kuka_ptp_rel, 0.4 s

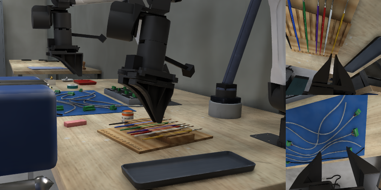R joints 1 26 73 82 90 1, 396 -296 116, -3 -1 -100, 0 100 -1, 75. L joints 22 7 109 55 98 33, 338 190 59, 19 8 -98, -22 98 4, 10. Camera 624 728 197, -42 -90 -15, -91 42 3

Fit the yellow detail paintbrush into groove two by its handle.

L: PTP_REL {A1 0.04, A2 0.02, A3 0.95, A4 -1.00, A5 -0.47, A6 -0.38}
L: GRIP(10.3)
